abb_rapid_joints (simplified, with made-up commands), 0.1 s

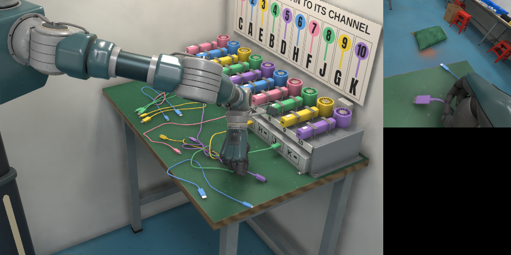R joints 75 60 -111 76 -100 87 6, 435 -474 23, 15 -16 -97, -94 -34 -9, 0, tips 18 39 107, 19 51 108, 7 45 63, -10 43 55, -22 42 51. Torso joints 759. Base. Camera -485 -1045 892, 64 54 -55, 65 -76 0
MoveAbsJ [75.1,59.6,-111.3,75.9,-100.3,87.3,5.6], v10, fine, tool0;
g_MoveTo 0.0;
Set_thumb [17.7,39.4,107.1];
Set_index [19.2,51.2,107.8];
Set_middle [6.5,45.0,62.6];
Set_ring [-10.0,43.3,55.2];
Set_little [-22.0,42.2,50.6];
Set_torso [759.1];
Set_base [0.0,0.0,0.0];

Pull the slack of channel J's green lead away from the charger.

MoveAbsJ [75.1,61.8,-111.4,78.3,-100.9,87.2,6.1], v150, fine, tool0;
Set_thumb [18.9,50.5,100.7];
Set_index [21.2,42.1,102.5];
Set_middle [6.5,45.0,62.8];
Set_ring [-10.1,43.6,55.0];
Set_little [-21.5,41.9,50.9];
Set_base [-0.2,-0.1,0.0];
